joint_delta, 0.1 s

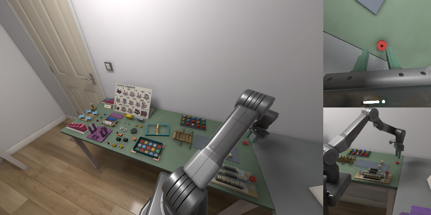R joints 32 66 48 0 67 23, 600 -421 85, -1 1 -100, 82 57 0, 38. Torso joints 475. Base. Camera -86 27 751, 75 27 -60, 34 -94 0

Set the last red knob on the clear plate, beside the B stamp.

R495537471501486490500 B500500500
